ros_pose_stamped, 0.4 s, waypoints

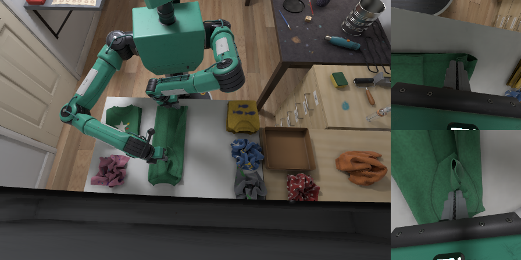R 622 -108 56, 7 41 -91, 16 89 42, 2. L 334 -14 39, 4 43 -90, 18 89 43, 2. Base. Camera 857 22 970, -37 4 -93, 14 99 -1
right_pose: {position: {x: 0.6218, y: -0.1085, z: 0.0557}, orientation: {x: 0.087, y: 0.973, z: 0.214, w: 0.019}}
right_gripper: {position: 0.0025}
left_pose: {position: {x: 0.3335, y: -0.0142, z: 0.0390}, orientation: {x: -0.090, y: -0.971, z: -0.221, w: 0.002}}
left_gripper: {position: 0.0020}
base: {forward: 0.0000, left: 0.0000, turn_left: 0.000}

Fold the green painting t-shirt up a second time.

right_pose: {position: {x: 0.6182, y: -0.1279, z: 0.0320}, orientation: {x: 0.087, y: 0.966, z: 0.242, w: 0.020}}
right_gripper: {position: 0.0048}
left_pose: {position: {x: 0.3311, y: -0.0292, z: 0.0266}, orientation: {x: -0.093, y: -0.965, z: -0.246, w: 0.005}}
left_gripper: {position: 0.0040}
base: {forward: 0.0000, left: 0.0001, turn_left: 0.000}
